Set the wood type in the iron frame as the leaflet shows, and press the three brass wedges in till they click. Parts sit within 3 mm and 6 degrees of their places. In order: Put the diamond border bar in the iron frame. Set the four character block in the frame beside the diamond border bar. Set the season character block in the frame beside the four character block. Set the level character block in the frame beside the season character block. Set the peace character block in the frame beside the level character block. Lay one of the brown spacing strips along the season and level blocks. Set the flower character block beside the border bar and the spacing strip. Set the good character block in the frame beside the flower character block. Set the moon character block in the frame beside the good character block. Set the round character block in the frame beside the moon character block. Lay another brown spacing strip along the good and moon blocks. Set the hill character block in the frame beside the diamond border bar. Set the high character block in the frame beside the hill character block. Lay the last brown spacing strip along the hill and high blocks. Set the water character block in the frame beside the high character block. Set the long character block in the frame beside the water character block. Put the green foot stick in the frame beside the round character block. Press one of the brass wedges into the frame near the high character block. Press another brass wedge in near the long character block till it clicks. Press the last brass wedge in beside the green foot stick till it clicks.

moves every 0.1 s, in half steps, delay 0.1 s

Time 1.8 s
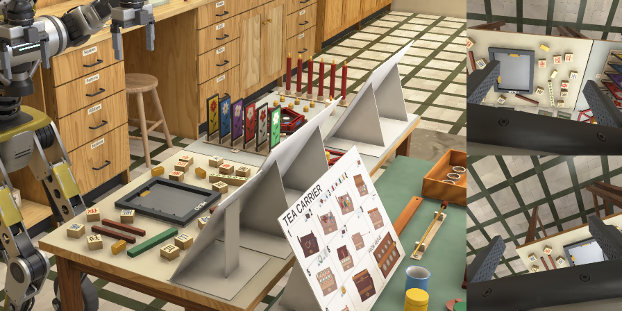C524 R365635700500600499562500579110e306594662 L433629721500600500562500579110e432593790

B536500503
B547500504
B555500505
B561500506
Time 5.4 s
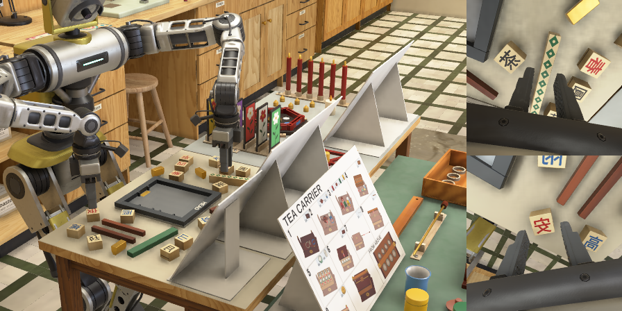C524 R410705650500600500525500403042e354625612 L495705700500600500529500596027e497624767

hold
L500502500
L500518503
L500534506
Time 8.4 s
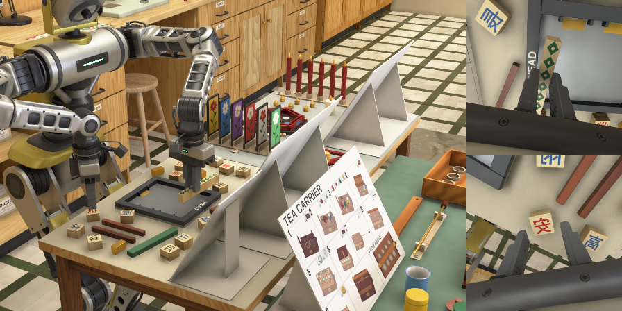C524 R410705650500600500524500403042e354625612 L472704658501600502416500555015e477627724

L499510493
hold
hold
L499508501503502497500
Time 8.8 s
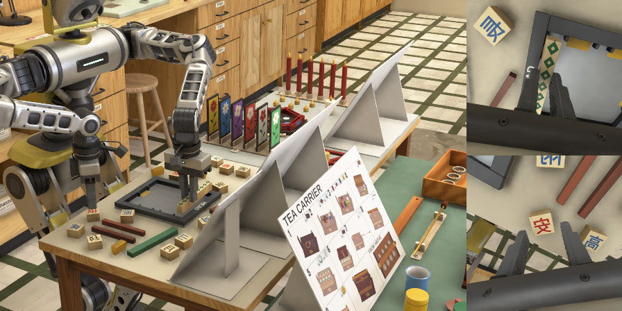C524 R410705650500600500524500403042e354625612 L471706656501600503413500549015e476628723

L497516500506502497500
L496514496506502497500
L497508494501500499500
L500506497496500501500
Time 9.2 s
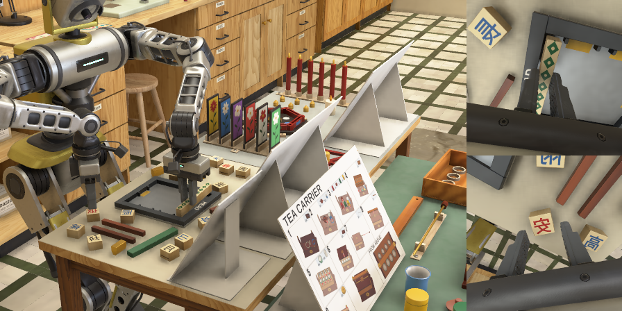C524 R410705650500600500524500403042e354625612 L470709656503600506413500550015e474630721

L501510499490500504500
L503512500491500506500
L503512500493500504500
hold
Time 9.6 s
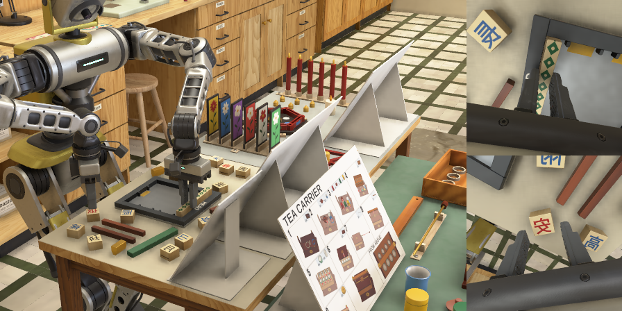C524 R410705650500600500524500403042e354625612 L471711656501600501413500550015e476631722

hold
hold
L501500499500500500528
hold
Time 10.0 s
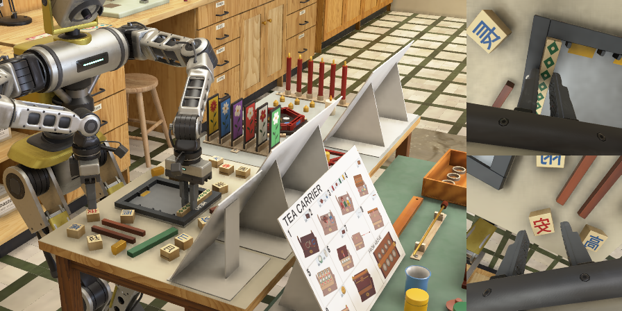C524 R410705650500600500524500403042e354625612 L471711655500600500413500550023e476631723

hold
hold
L500492500
L500478500
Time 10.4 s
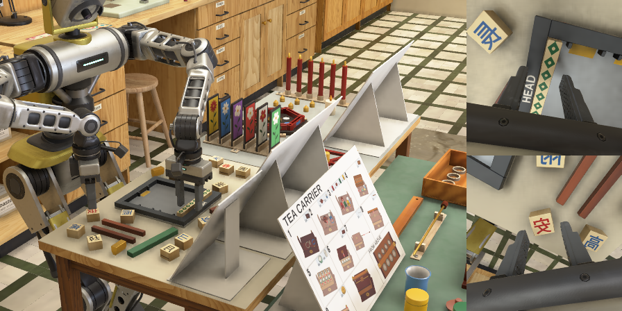C524 R410705650500600500524500403042e354625612 L471711655500600500413500550043e476631723

L500468508
L497466523
L492470547500496500500e526456536
L491476576501494501500e536448554
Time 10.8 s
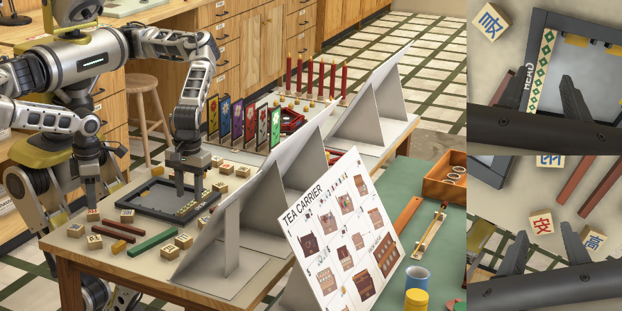C524 R410705650500600500524500403042e354625612 L471705659500600499413501550043e478627726

L488482599501492501500e542448571
L485486610500492500500e542454582
L483490614500490500500e534460581
L485496616501490501500
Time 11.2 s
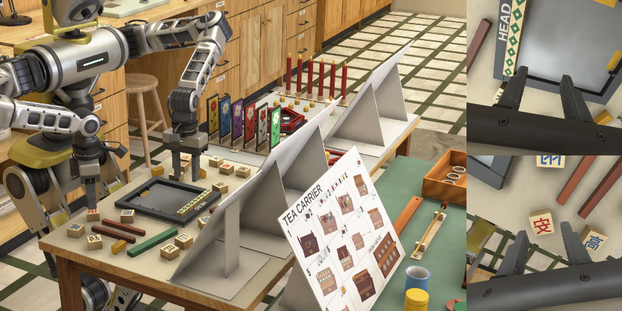C524 R410705650500600500524500403042e354625612 L467701683501600499410501543043e488614744

L486500614501492501500
L486506614503492500500
L485510610503490500500
L485514604501492501500e516502579
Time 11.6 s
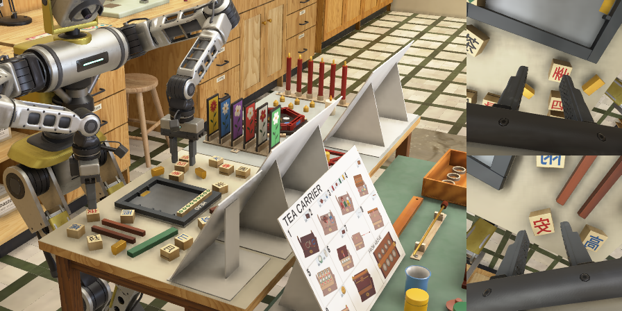C524 R410705650500600500524500403042e354625612 L464702707500600500407500537043e493609762

L488516588501494501500e518518575
L491520568501494501500e514530557
L494518542e510526535
Le505514517
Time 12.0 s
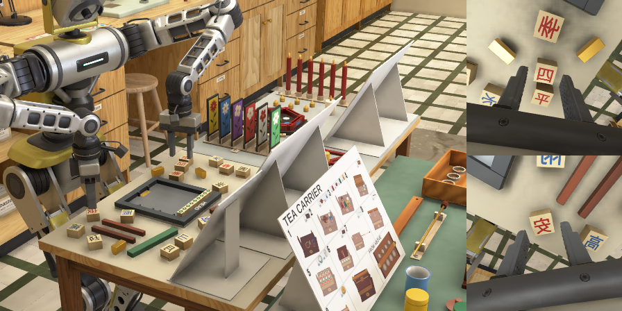C524 R410705650500600500524500403042e354625612 L462705722500600500406500534043e496614775

hold
hold
hold
L501516501e504522499
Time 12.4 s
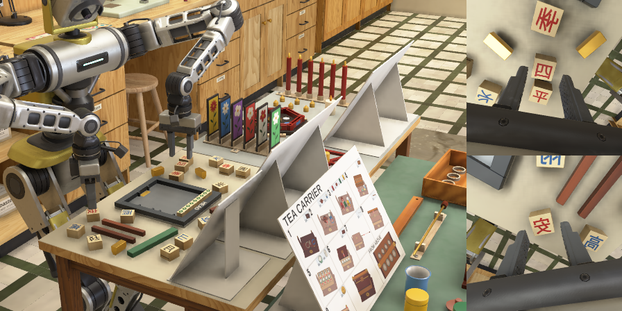C524 R410705650500600500524500403042e354625612 L462706722499600500406500534043e496615775

L501532501e508542500
L501536501e507536496
L500530500e504524493
L500516500499502499500
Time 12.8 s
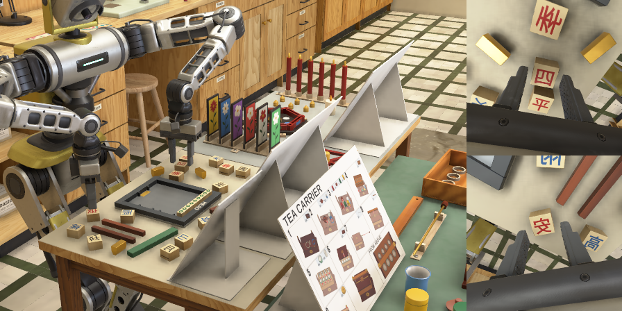C524 R410705650500600500524500403042e354625612 L462712722499600500406499534043e497622774

hold
L500500500
hold
L500500500500500500481
hold
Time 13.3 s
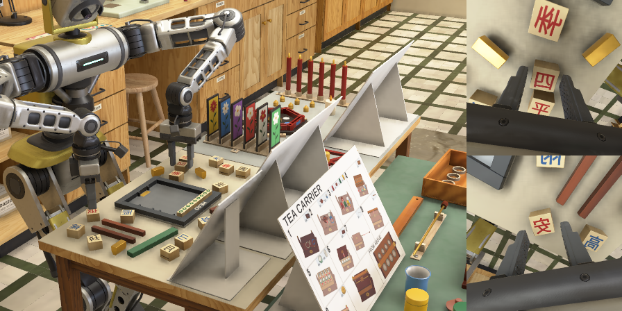C524 R410705650500600500524500403042e354625612 L462713722500600500406500534043e497622774

hold
hold
L500498500
L500482500500500500492
L501464496500498500500
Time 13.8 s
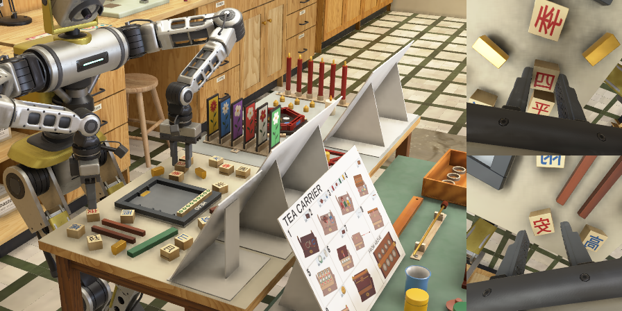C524 R410705650500600500524500403042e354625612 L462712722500600499406500534031e497621775

L504446484500486500500
L509438466501470501500
L519452434503442500500
L528474403501416499500e491486425
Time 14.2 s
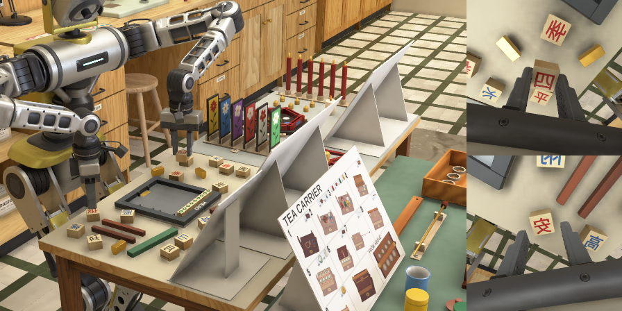C524 R410705650500600500524500403042e354625612 L465700715500600500401500511031e496616772

L534492383500400500500e487496409
L535500379499396499500e483504408
L534508386499400499500e480514411
L529514396499408499500e477520419
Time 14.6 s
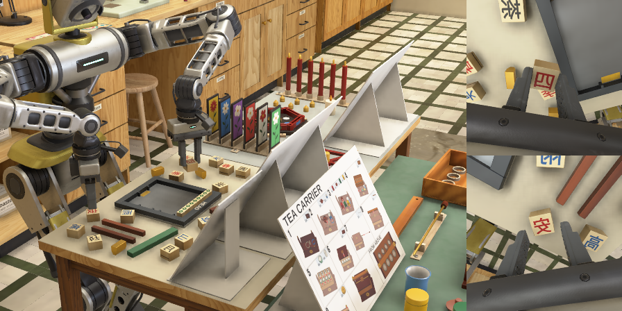C524 R410705650500600500524500403042e354625612 L471699693500600501415500448031e494616757

L525522417499426499500e478522435
L518524441497448497500
L512516469497472497500
hold
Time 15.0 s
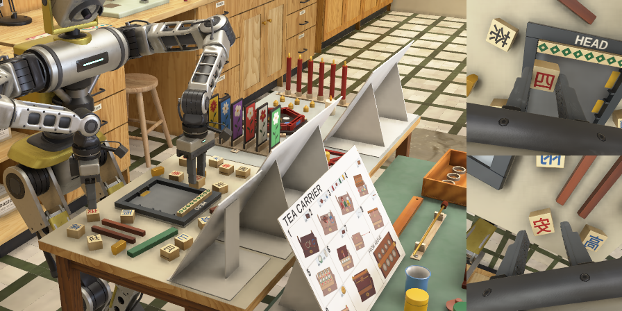C524 R410705650500600500524500403042e354625612 L475704676501600500450500413031e489621742

hold
hold
hold
L500510500
L500522500
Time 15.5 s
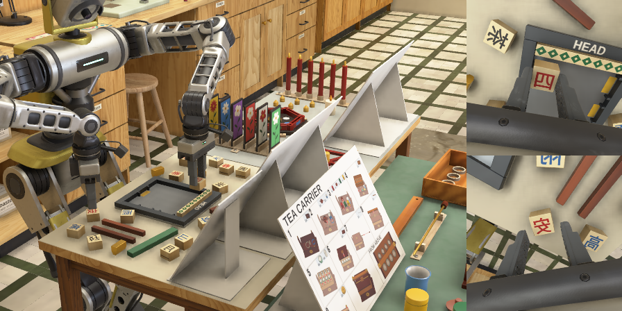C524 R410705650500600500524500403042e354625612 L476704676501600500450500413031e489621742

L501528501
L501528501
L501524501
L504518501
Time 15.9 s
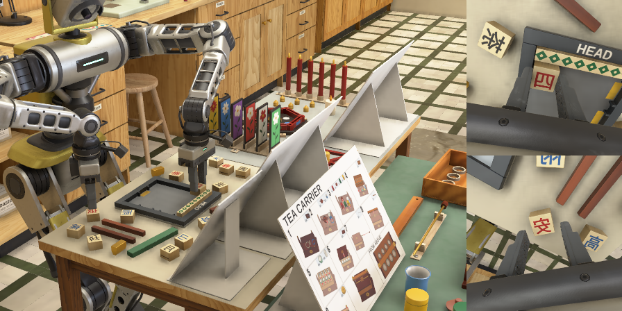C524 R410705650500600500524500403042e354625612 L476710677501600500450500413031e489624741

L503510500
hold
L500500500
hold
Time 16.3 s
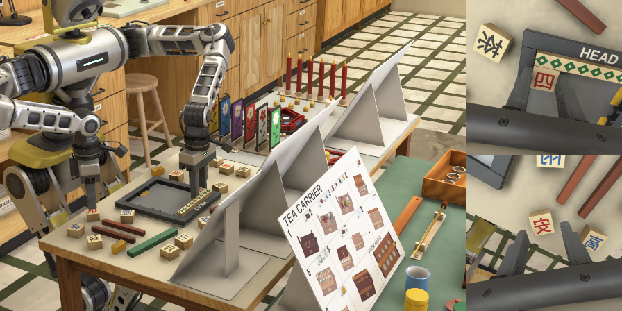C524 R410705650500600500524500403042e354625612 L476712677501600500450500413031e489625740

L500500500500500500512
hold
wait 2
L500498500
L500486500
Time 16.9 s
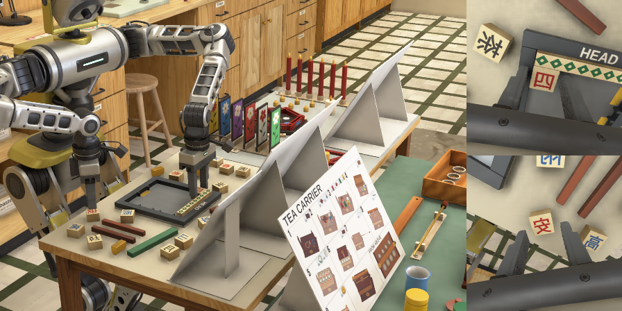C524 R410705650500600500524500403042e354625612 L476712677501600500450500413043e489625740

L499472504501500501500
L488466520501498501500
L477468539500496500500
L463474565500492500500
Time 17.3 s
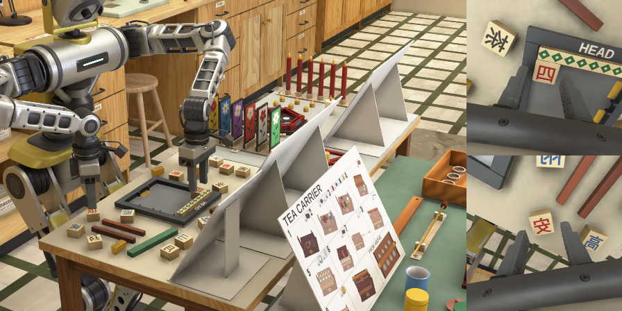C524 R410706650500600500524500403042e354625612 L475706679500600500451500413043e490620744

L452484586500490500500
L448496593501490501500
L450504589501492501500
L458512569501492501500e505488528
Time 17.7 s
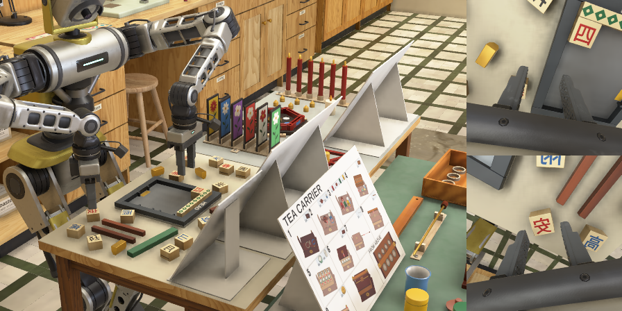C524 R410705650500600500524500403042e354625612 L465703697500600500457500410043e493614756

L470516549e504490518
L484512527
L496506510500498500500
hold
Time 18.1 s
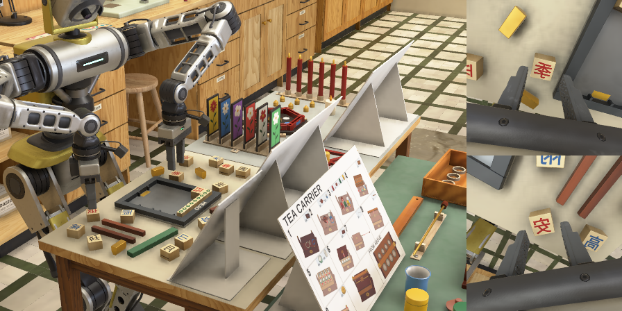C524 R410705650500600500524500403042e354625612 L459706706500600500460500409043e493613758

L500500500
L500502500
L501516501500502500500
L503532503
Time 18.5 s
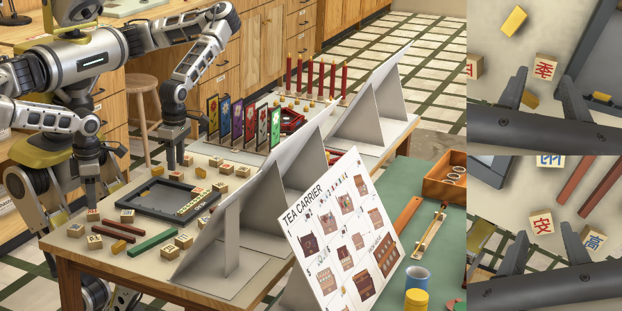C524 R410705650500600500524500403042e354625612 L459707706500600500460500408043e493614758

L503534503
L500528503
L499516501
hold
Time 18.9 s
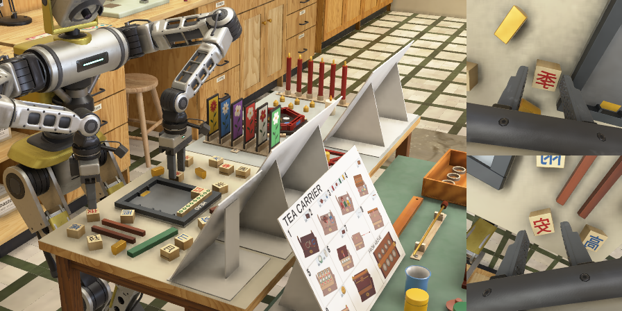C524 R410705650500600500524500403042e354625612 L459713707500600500459500409043e494618756

L501500499
hold
L500500500500500500481
hold
L500500500
hold
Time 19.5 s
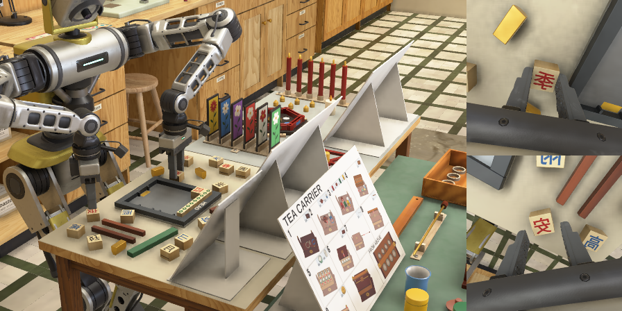C524 R410705650500600500524500403042e354625612 L460713707500600500459500409031e494618756

L500498500500500500492
L500482500
L500464497
L504448487500502500500
L510444473500504500500
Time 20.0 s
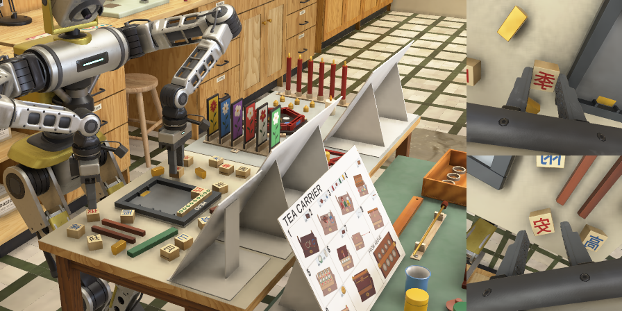C524 R410705650500600500524500403042e354625612 L460708706500600500459500409031e494616757

L518462446500506500500
L525484422500508500500
L528500414501510501500
L529506418500510500500
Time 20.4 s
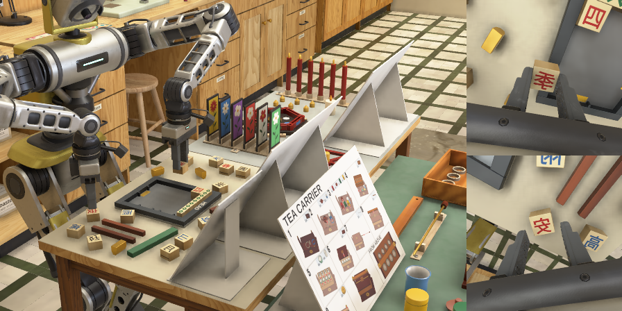C524 R410705650500600500524500403042e354625612 L464701694500600500455500411031e492614754

L523512435499508499500e485518453
L516516453e488514465
L509512475499502499500
hold
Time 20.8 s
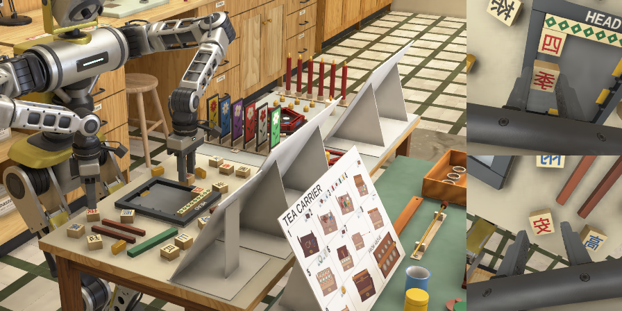C524 R410705650500600500524500403042e354625612 L468704681500600500450500413031e489619743

hold
hold
hold
L501510499
L501520499
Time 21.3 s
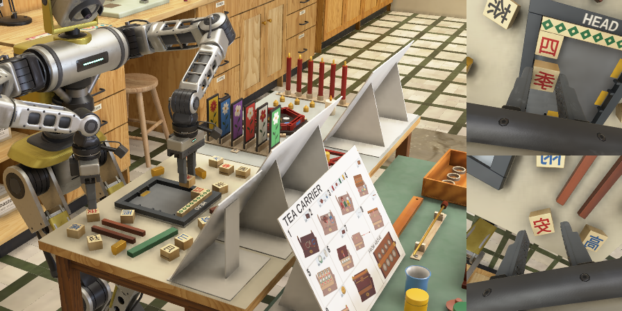C524 R410705650500600500524500403042e354625612 L469704681500600500450500413031e489619743

L503528500
L503530500
L503524500
L503518500
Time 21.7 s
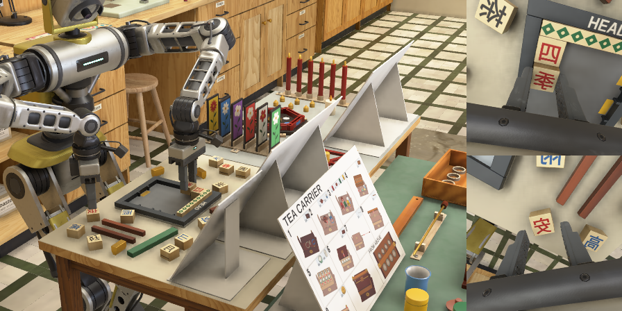C524 R410705650500600500524500403042e354625612 L469710681500600500450500413031e489622742

L503510500
hold
hold
hold
L500500500500500500512
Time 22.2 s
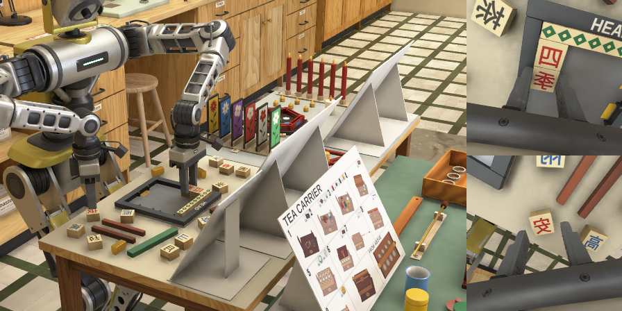C524 R410705650500600500524500403042e354625612 L469711681500600500450500413031e489623741

hold
hold
hold
L500492500
L500478500
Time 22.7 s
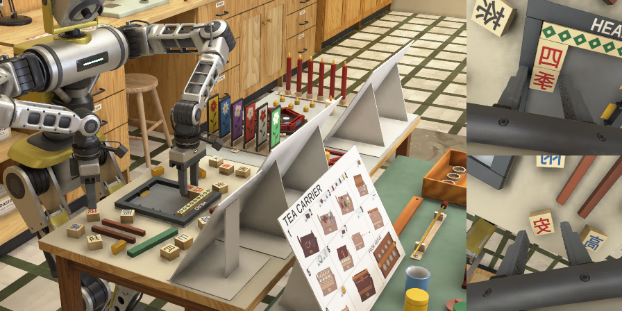C524 R410705650500600500524500403042e354625612 L469711681500600500450500413043e489623742

L500468511500508500500
L498466530500524500500
L495468555500544500500
L494474579500564500500
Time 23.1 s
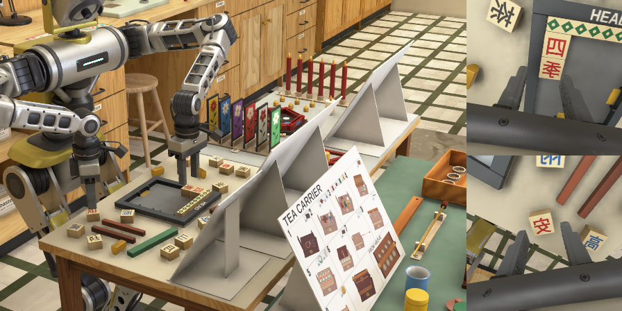C524 R410706650500600500524500403042e354625612 L469704687500600500436500423043e491618748

L492482595500576500500
L490488605501582501500
L490494607501586501500e512486589
L490500607500586500500
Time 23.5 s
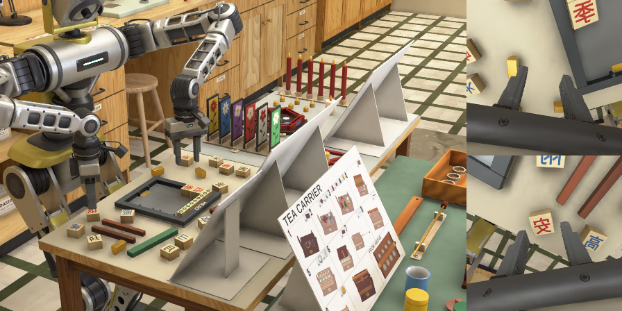C524 R410706650500600500524500403042e354625612 L467701708500600499404500473043e495615767

L490506605501584499500
L490512599503578500500
L491518582503566500500e501528581
L494522562501550501500e499542568
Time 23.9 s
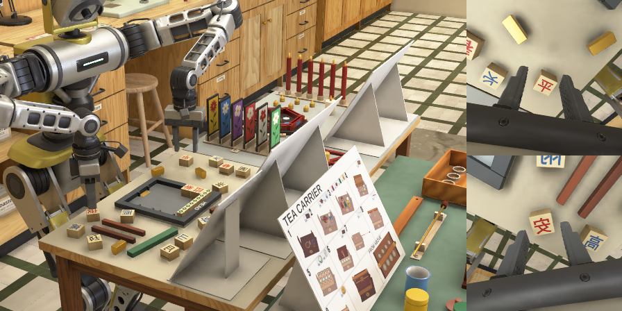C524 R410705650500600500524500403042e354625612 L465703729500600500404500529043e496617787

L497518540501532501500e498534544
L498508516500514500500e498516518
L500502503
hold
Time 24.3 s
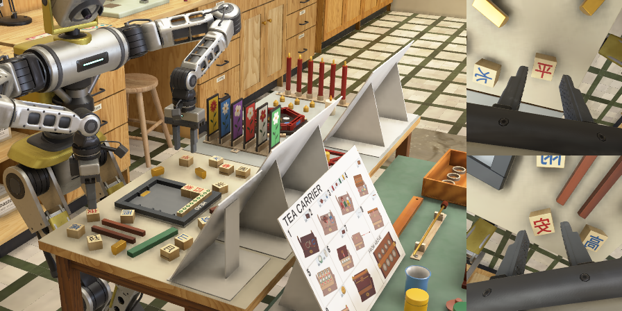C524 R410706650500600500524500403042e354625612 L465706734500600499410500543043e495622793

hold
L501518499500502500500e503518494
L501532499e506534497
L501536501e503536494
L501528501500500500500
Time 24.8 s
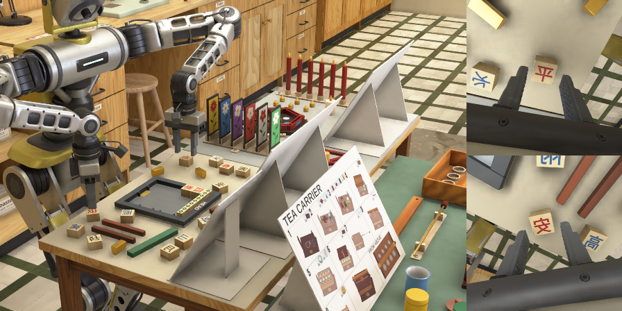C524 R410705650500600500524500403042e354625612 L465710734500600500410500544043e496627792

L500516500
hold
hold
hold
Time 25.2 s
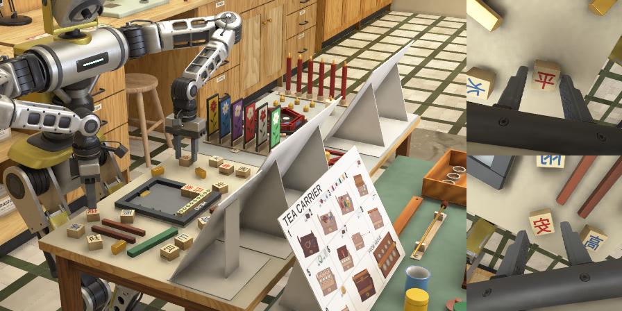C524 R410705650500600500524500403042e354625612 L465713734500600500410500544043e497628792

L500500500500500500481
hold
hold
hold
L500490500
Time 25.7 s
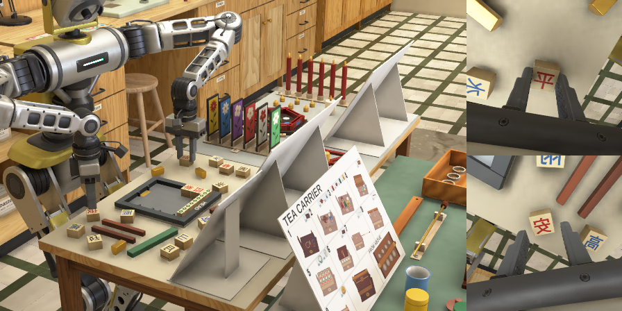C524 R410705650500600500524500403042e354625612 L465713734500600500410500544031e497628792

L500474500500500500492
L499454493500494500500
L497440480500484500500
L498446458500464500500
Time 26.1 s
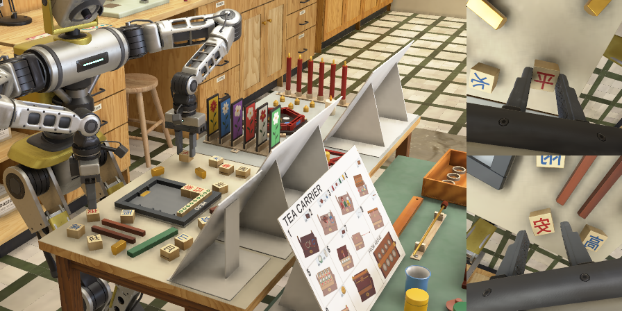C524 R410705650500600500524500403042e354625612 L465706733500600500409500541031e496624792

L496464431500440500500e506474427
L494482411501422501500e507478401
L493490401500414500500e501492393
L491498397500410500500e497502397
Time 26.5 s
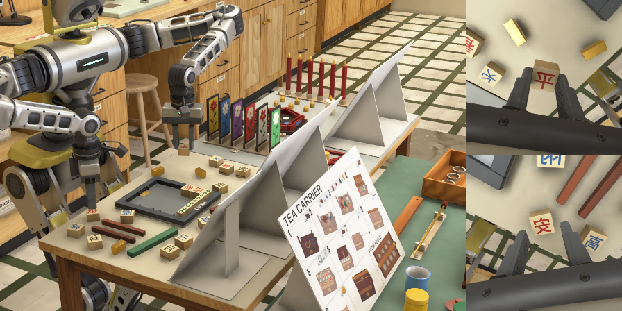C524 R410705650500600500524500403042e354625612 L464699717500600501400500495031e497620774

L491504397499410499500e490504401
L493508401499412499500e485508411
L494512408497418500500e480512416
L494518422499430501500
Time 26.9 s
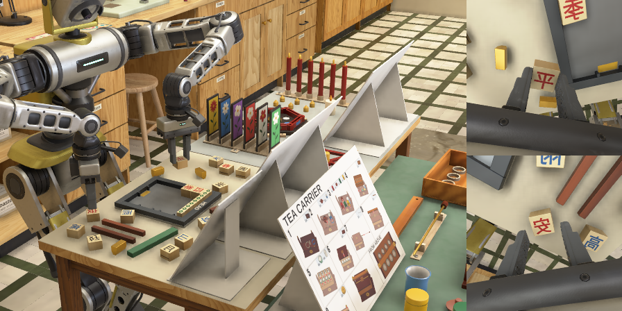C524 R410705650500600500524500403042e354625612 L462700696500600501424501435031e494622754

L498522441499448499500
L499518465499466499500
L500508486
L500502497
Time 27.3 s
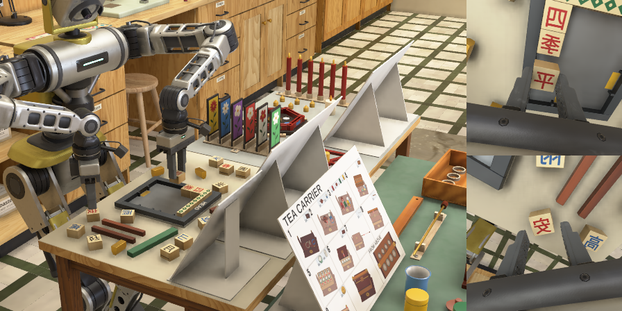C524 R410706650500600500524500403042e354625612 L461704685500600500450500413031e491624746

hold
hold
L501510499
L503522497
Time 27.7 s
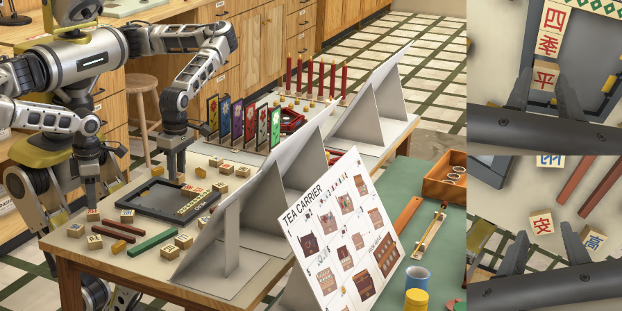C524 R410705650500600500524500403042e354625612 L461704685500600500450500413031e491625745

L504528499
L503528500
L501524501
L504518501
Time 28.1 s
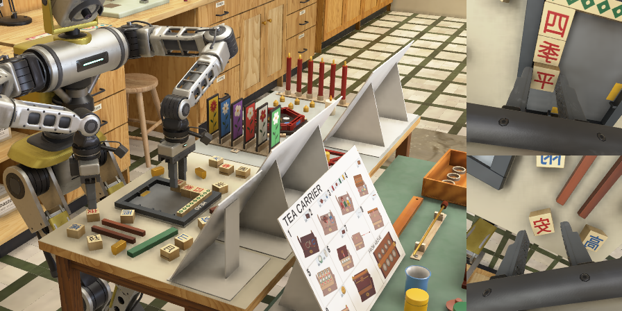C524 R410705650500600500524500403042e354625612 L462710684500600500450500413031e491628745

L503510500
hold
hold
L500500500500500500512
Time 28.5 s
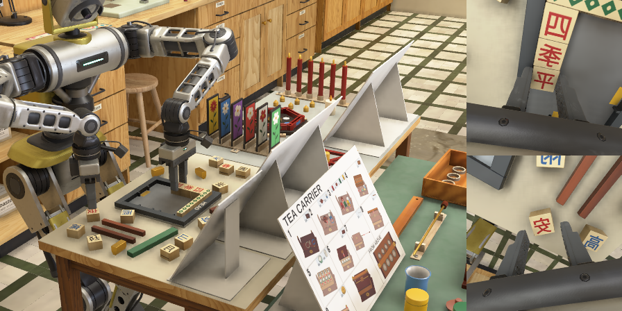C524 R410705650500600500524500403042e354625612 L462711684500600500450500413031e491629745

hold
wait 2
R500502500 L500498500
R500518503e503514497 L500486500
R499532504500502500500e506530497 L503472500500502500500
